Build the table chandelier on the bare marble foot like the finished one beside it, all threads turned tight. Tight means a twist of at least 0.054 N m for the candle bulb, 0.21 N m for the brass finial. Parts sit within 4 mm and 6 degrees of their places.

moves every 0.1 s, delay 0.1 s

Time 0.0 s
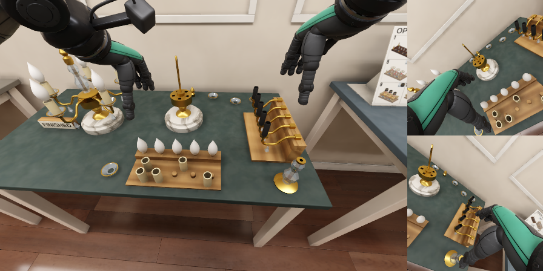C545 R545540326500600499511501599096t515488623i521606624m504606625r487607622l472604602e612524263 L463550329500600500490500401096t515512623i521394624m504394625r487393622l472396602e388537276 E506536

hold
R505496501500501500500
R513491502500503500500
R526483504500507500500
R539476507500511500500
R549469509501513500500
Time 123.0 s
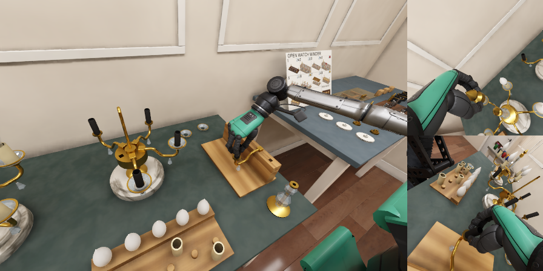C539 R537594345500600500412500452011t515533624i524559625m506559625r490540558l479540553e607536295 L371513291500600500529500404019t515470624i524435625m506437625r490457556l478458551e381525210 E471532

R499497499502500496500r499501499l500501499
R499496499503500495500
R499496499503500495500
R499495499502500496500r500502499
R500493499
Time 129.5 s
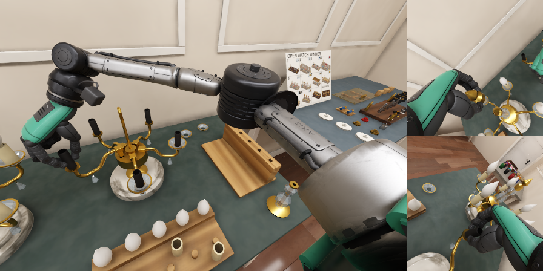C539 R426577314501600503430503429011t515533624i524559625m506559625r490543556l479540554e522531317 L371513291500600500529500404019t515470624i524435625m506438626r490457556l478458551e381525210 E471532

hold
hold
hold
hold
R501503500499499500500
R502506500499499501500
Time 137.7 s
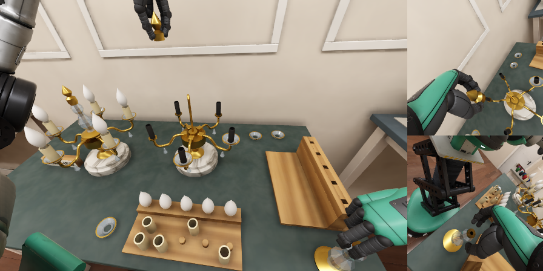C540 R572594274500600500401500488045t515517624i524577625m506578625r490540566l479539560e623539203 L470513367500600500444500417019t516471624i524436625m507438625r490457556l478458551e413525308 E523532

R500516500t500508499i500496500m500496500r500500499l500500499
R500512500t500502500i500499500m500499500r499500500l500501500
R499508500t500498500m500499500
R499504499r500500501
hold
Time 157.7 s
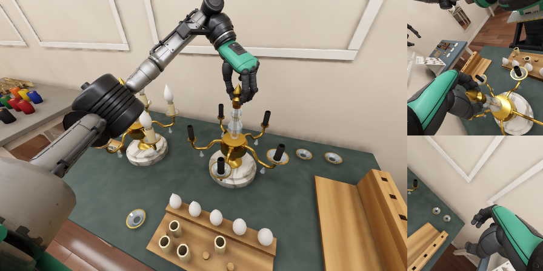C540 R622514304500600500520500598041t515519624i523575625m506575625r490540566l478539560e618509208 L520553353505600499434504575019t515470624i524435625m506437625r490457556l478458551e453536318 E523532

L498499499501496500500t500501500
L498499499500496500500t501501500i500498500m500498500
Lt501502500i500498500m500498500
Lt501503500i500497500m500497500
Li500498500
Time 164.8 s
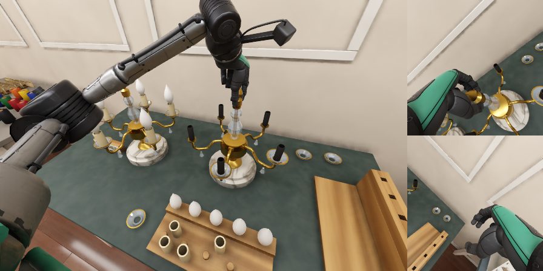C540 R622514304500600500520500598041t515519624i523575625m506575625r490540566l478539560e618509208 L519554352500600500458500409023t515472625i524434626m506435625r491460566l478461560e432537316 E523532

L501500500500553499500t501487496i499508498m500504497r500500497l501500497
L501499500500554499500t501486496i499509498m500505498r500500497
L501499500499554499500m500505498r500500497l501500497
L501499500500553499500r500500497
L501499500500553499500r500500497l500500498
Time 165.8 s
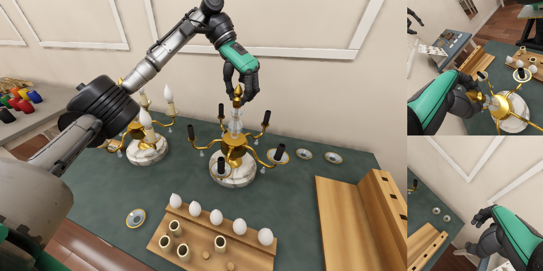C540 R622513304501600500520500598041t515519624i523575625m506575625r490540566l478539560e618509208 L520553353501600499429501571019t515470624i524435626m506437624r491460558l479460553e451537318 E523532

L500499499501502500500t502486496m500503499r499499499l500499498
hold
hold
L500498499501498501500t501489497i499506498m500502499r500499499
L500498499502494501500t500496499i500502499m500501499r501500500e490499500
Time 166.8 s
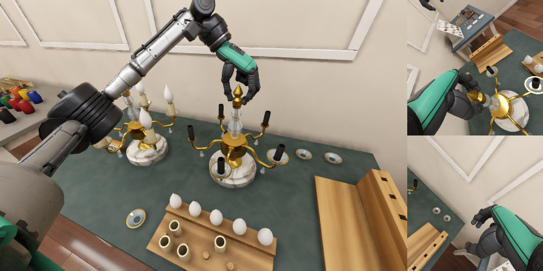C540 R622514304500600500520500598041t515519624i523575625m506575625r490540566l478539560e618509208 L520553353499600500403499526025t514473624i524433625m506434624r490459557l478459552e441540318 E523532

L499500499501447500500r500500501
L500500498500447500500r500500504l500500502
L500499499500447499500t500501500m500499501r500501504l501502505
L500500499500447499500m500499501r500500506l501501504
L500500499500447500500r500500504l500500502
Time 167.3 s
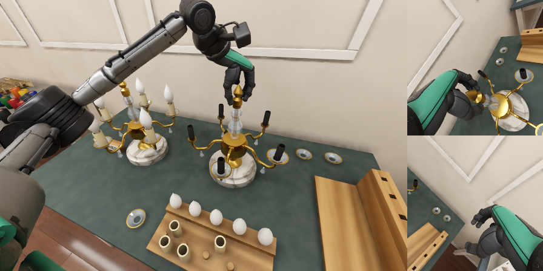C540 R622514304500600500520500598041t515519624i523575625m506575625r490540566l478539560e618509208 L519553352499600500417500445029t515475624i524430625m506432625r490460560l478460554e427539315 E523532

L500499499500447500500r500499503l500500502e523487506
L500499499501450500500r500500502
L500499500501467500500r500500502l500500502
hold
Ll501500501
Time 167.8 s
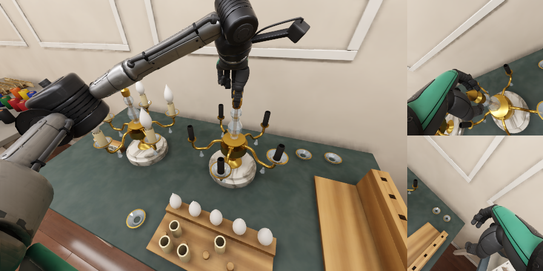C540 R622514304500600500520500598041t515519624i523575625m506575625r490540566l478539560e618509208 L519553352501600501486501401030t515475624i524430625m506431625r490460565l478460558e435534317 E523532

hold
Lt500497500i500503500m500503500l501501501
L500500499499501500500t500495500i500505500m500505500
L500501499499505500500t500495500i500505500m500505500
L500501500499523500500t500495500i499501500m500505500
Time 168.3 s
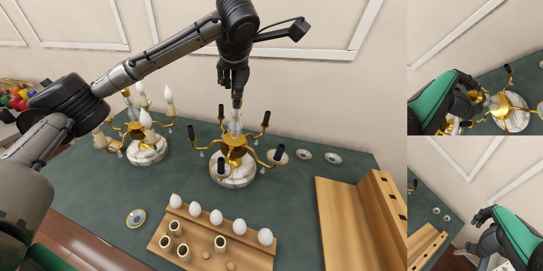C540 R622514304500600500520500598041t515519624i523575625m506575625r490540566l478539560e618509208 L519553352500600500485500401023t515472624i524433626m506435625r490460566l479461560e436534317 E523532

L500501500499541500500t500498499i499502499m500501499
L499500500499551500500t501493498i499505499m500503499r500500499l500500499
L499500500500553500500t501488496i499508498m500505497r500500497l500500497e479507494
L500500500500553499500t500487497i499509498m500507498
L500500500499553499500t500488497r500500497l501500497
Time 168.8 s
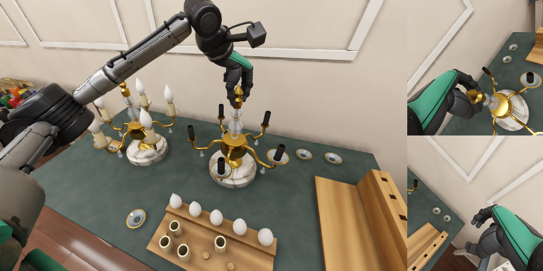C540 R622514304500600500520500598041t515519624i523575625m506575625r490540566l478539560e618509208 L519554352499600500422499438020t516470624i524433626m506436625r490460564l479461558e427538315 E523532

L501500500499553499500r500500497
L501500500500553499500r500500497l501499498
L501500499500553499500r500500497l500500498
L501500499500553500500
L501500500500554500500r500499497l500500498
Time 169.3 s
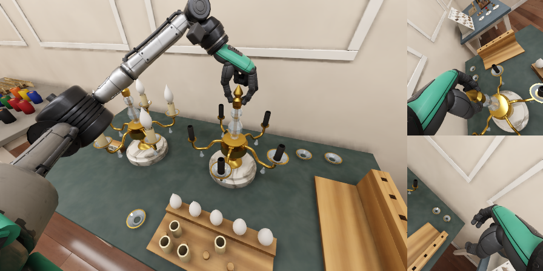C540 R622514304501600500520500598041t515519624i523575625m506575625r490540566l478539560e618509208 L520554353500600499403500526020t515470624i524434626m506436625r490460560l479461554e436540317 E523532

L501499499500550500500
L500499499500532500500
L500499499501513500500r500499499l500499499
hold
hold
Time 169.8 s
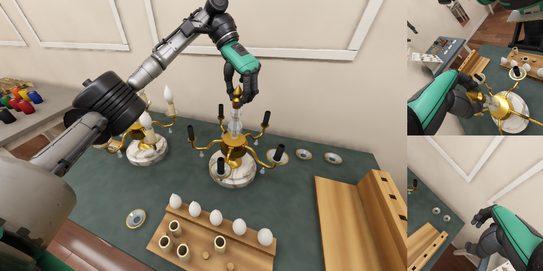C540 R622514304500600500520500598041t515519624i523575625m506575625r490540566l478539560e618509208 L520554353500600500433500574020t515471624i524435625m506437625r490459557l479460552e454535318 E523532

L499499500500498500500t500490497i499505498m500504498
L499499500500494500500t500497499i500502499m500501499
L498500500500477500500t500501500i500499500m500499500e471507501
L498500500500459500500t500501500i500499500m500499500
L497500500500449500500t501502500i500498500m500498500
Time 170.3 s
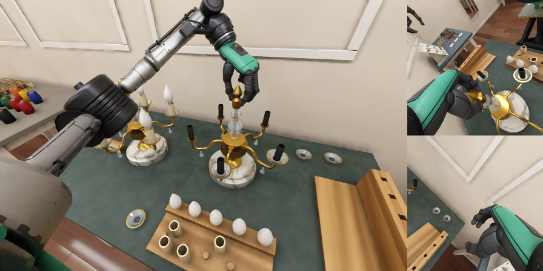C540 R622514304500600500520500598041t515519624i523575625m506575625r490540566l478539560e618509208 L520554353500600500419500558022t514472624i524434625m506436625r490458557l478459552e450536318 E523532

L498499499500447500500t501503500i500498500m500498500
L499500499500447500500t501504500i500497500m500497500
L500500499500447499500
L500500499500447499500t500501500e476493494
L500499499500447500500m500499500r500502503l500501502
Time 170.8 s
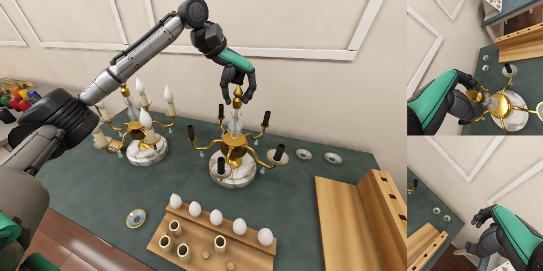C540 R622514304500600500520500598041t515519624i523575625m506575625r490540566l478539560e618509208 L519554353500600500405500470030t515476624i524430625m506431625r490458557l478459552e429540315 E523532

L499499499500447500500i499501500r500501506l500501505
L500499499500447500500
L501499499500447500500r500501503
L501499499500450500500r500500502l500500502
L500499500501467501500r500500502
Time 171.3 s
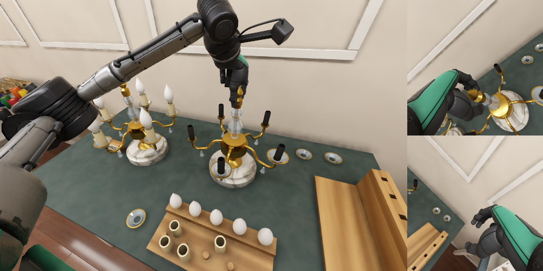C540 R622514304500600500520500598041t515519624i523575625m506575625r490540566l478539560e618509208 L519553352501600500467500406030t515476624i523431625m506431625r491460563l478460557e430535316 E523532

L500500500500486501500l500500502
Lr500500502
Ll501500501
hold
hold
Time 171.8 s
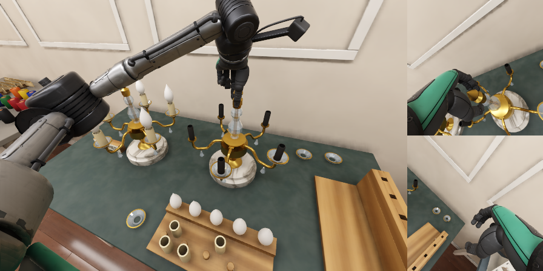C540 R622514304501600500520500598041t515519624i523575625m506575625r490540566l478539560e618509208 L519553352501600500487500401030t515476624i523431625m506431625r491460566l479461559e436534317 E523532

L501500499500502500500t500495500i500505500m500505500
L501500499500506500500
L500500500500523500500t500495500i500505500m500505500e484501497
L500500500500541500500t500499500i500499500m500501500
L499500500500551500500t500495499i500502499m500503499
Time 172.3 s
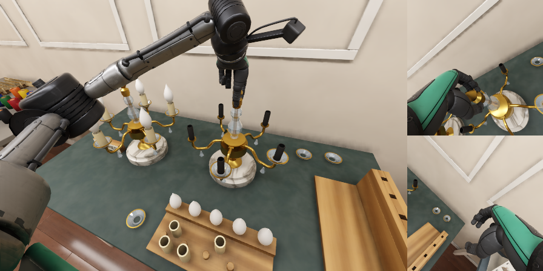C540 R622514304500600500520500598041t515519624i523575625m506575625r490540566l478539560e618509208 L519553352500600500466500406023t516472625i524435626m506435626r491460566l479461559e433534317 E523532

L499500501500553500500t500490497i499505498m500505498r499500497l500500498
L500500501500553499500t500487496i499509498m500507497
L501499500500553499500r500500497l501500497
L501499500500553499500t500488497i499509498r500500497
L501499500500554499500l501499498e524501506
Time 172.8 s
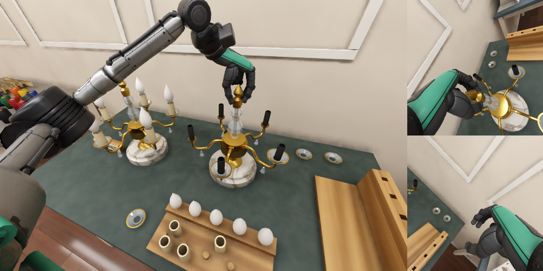C540 R622513304500600500520500598041t515519624i523575625m506575625r490540566l478539560e618509208 L519554352499600500404500471019t515470624i524435625m506437625r490460563l479460556e427539315 E523532

L501499500500554499500r500500497l500500498
L501499500500553500500
L501499500500553500500t501487496r500499497l500500498
L501499500500550500500
L501499499500533500500
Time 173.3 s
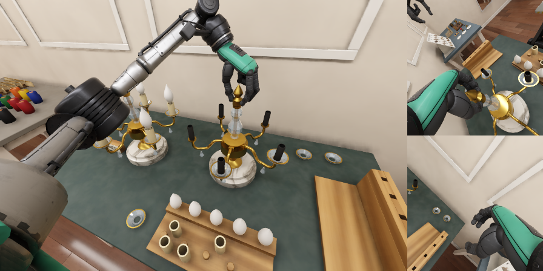C540 R622514304501600500520500598041t515519624i523575625m506575625r490540566l478539560e618509208 L520554353500600500420500560019t515470624i524435625m506437625r490460558l479460553e445538318 E523532

L500499499501513500500r500499498l500499498
hold
hold
L499498500500498501500t500491498i499505499m500502499r500499500
L499498500500494500500t500497500i500502500m500501500
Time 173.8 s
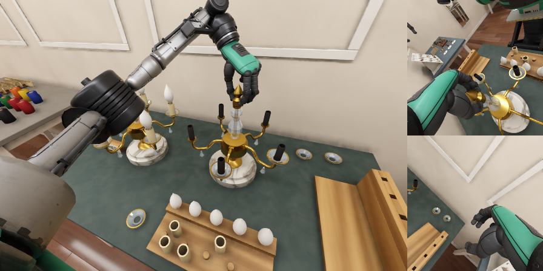C540 R622514304500600500520500598041t515519624i523575625m506575625r490540566l478539560e618509208 L520554353500600500433500574019t515471624i524436625m506437625r490459556l478459551e454535318 E523532

L499498500501477500500t500501500i500499500m500499500r500500501l500500501e473506501
L499498500501459500500t500501500r500501500
L498499499500449500500t501501500i500498500m500498500
L498500499500447499500t501502500i500498500m500498500
L499500500500446499500t501503500i500497500m500498500e457503492
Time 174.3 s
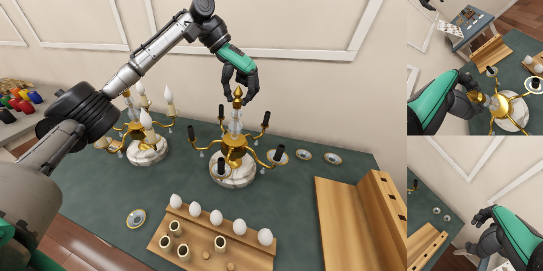C540 R622514304500600500520500598041t515519624i523575625m506575625r490540566l478539560e618509208 L520554353500600500403499526025t515473624i524433626m507434625r491459557l478459552e440539318 E523532

L499500499500446500500t500502499m500498499
L499500499500447500500t500501500m500498500r500500503l500500502
L500499499500447499500r500501504
L500499499500447499500r500501507l501502505
L500500499500447500500m500499500
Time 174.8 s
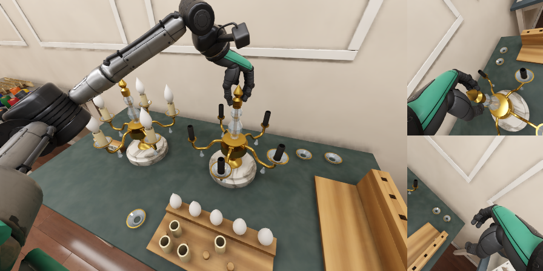C540 R622514304500600500520500598041t515519624i523575625m506575625r490540566l478539560e618509208 L519554353500600500422500437030t516476624i524430626m507431625r491460560l478459554e426538315 E523532

L501500499500447500500r499499503l500500503e523486506
L501499499500450500500r500500502l500500502
L500499499501467500500r500500502l500500502
L500500499500486501500
L499500500
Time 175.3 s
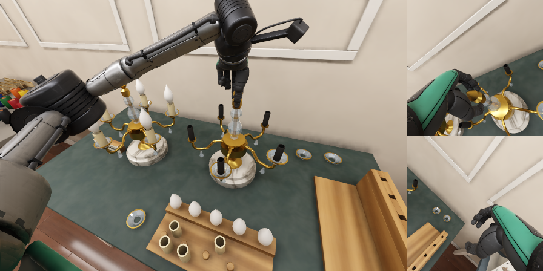C540 R622514304500600500520500598041t515519624i523575625m506575625r490540566l478539560e618509208 L519554352501600501486501401030t516476624i524430626m507431625r490460566l478461559e435533317 E523532

hold
hold
hold
L501500499500502500500t499495500i500507500m500505500
L501501499500507500500
L500501500499523500500t500495500i500507499m500505500
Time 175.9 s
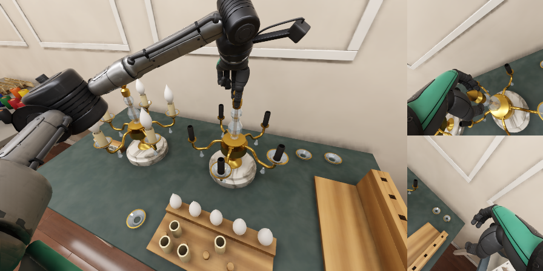C540 R622514304500600500520500598041t515519624i523575625m506575625r490540566l478539560e618509208 L519554352500600501486501401028t515474625i524432626m507432625r490460566l478461559e436533317 E523532

L500501500499541500500t500499500i499503499
L499500500500551499500t501495498i499506498m500502499r500500499
L499500500500553499500t501489497i498508498m500503498r500500497l501500497e479510494
L500500500500553499500t501486496i498510498m499505498
L500499500500553499500t500487496i498510497r500500497
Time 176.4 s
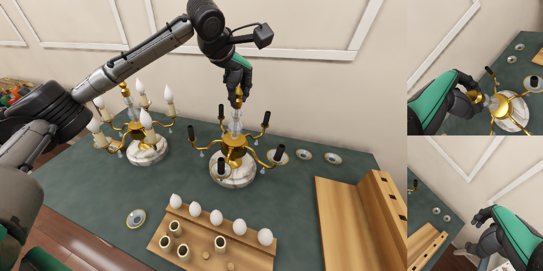C540 R622514304500600500520500598041t515519624i523575625m506575625r490540566l478539560e618509208 L520554352500600500428500431021t516471624i524435626m507436625r490460565l479461559e426537315 E523532

L500500500500554499500r500500497l500500498
L501500500500554500500r500500497l500500498
L501499500500553500500r500500497l500499498
L501499501500553500500
L501499501500553499500r500499497l500499498e548486505
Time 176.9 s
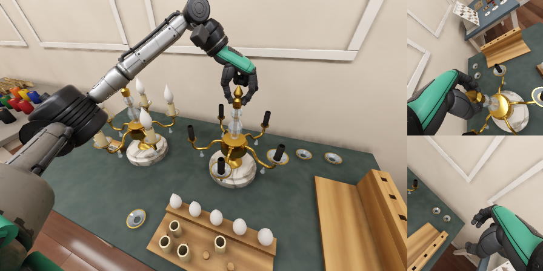C540 R622514304501600500520500598041t515519624i523575625m506575625r490540566l478539560e618509208 L520554353500600500400500508020t515471624i524436626m505436625r490460560l479461555e435540317 E523532

L501499500500550499500
L501499500501532500500
L501499500501513501500t499487497r499499499l500499498
hold
hold
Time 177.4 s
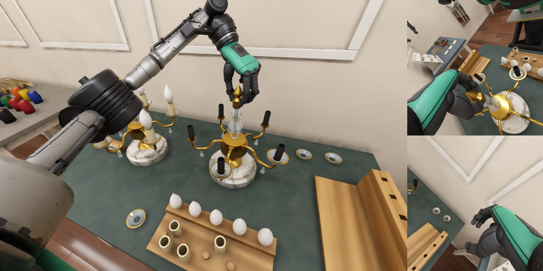C540 R622514304500600500520500598041t515519624i523575625m506575625r490540566l478539560e618509208 L520554353501600499433501574020t516471624i524436626m505437624r491459557l479459552e453534318 E523532

L500499501501498500500t499490497i499507498m501503499r500499499
L500498501501494500500t500497499i500502499m500501499r501500500
L500498501501477500500t500501500i500499500m500499500r500501500l500500501
L500499501501459500500t500501500
L498499500500449500500t500501500i499499500m500498500e448511496
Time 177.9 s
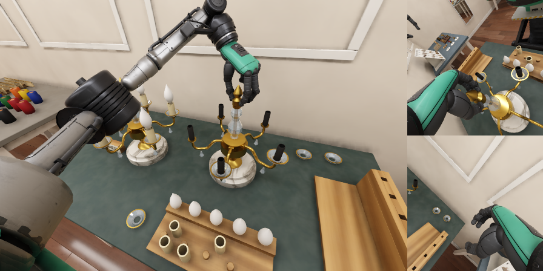C540 R622514304500600500520500598041t515519624i523575625m506575625r490540566l478539560e618509208 L520554353500600500429500570021t515472624i524435626m506436624r490458556l478458551e450536318 E523532

L498499499500447500500t500502500i500498500m500497500
L498500498500447499500t501503500i500497500m500497500
L499501499500447499500i500497500
L500500499500447499500t500501500r500500501l501501501
L500499499500447499500i500499500m500498501r500500502l501502503
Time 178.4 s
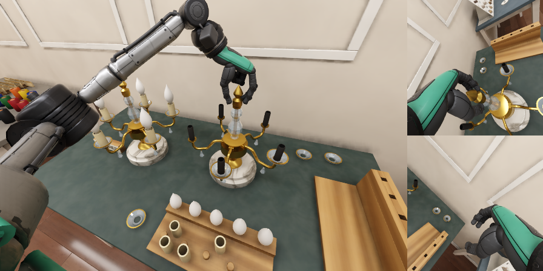C540 R622514304500600500520500598041t515519624i523575625m506575625r490540566l478539560e618509208 L520554353500600501402500479029t516475624i524431626m506433624r490459557l478458552e428539315 E523532

L500499499500447500500r500499505l500500503
L500499499500446500500i500501500r500501504l500500503e512486504
L500499499500446500500r500500502l500500503
L500500499500450500500r500500502
L501499500500467500500r500500502l500500502
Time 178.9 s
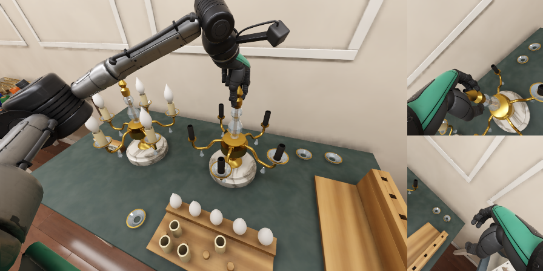C540 R622514304500600500520500598041t515519624i523575625m506575625r490540566l478539560e618509208 L519553352500600501459501409030t515476624i524431626m506431625r490460562l478460556e430533316 E523532

Lr500500502
Lr500500502
L499500499r500500502
Lt500497500i500504500m501503500r500500502l501501502
L499500499499501500500t500495500i500506500m501505500
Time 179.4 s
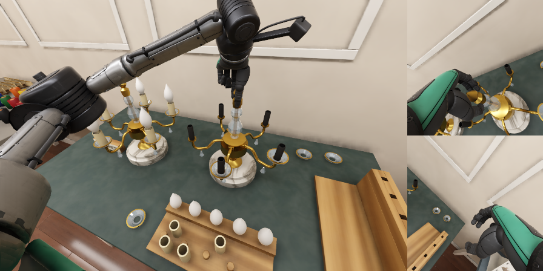C540 R622513304501600500520500598041t515519624i523575625m506575625r490540566l478539560e618509208 L520553352501600501487501401030t515476624i524431626m506431625r490460565l478460558e436532317 E523532

L499501499499506500500i500507500m500505500l501501501
L499501499499523500500t499495500i500502500m500505500
L499501499500541500500t500496499i499504499m500502499e474507494
L499501499500551500500t500492498i499506498m500504498r500500498l500500498
L499501500500553500500t500487496i498509497m500506497r500500497
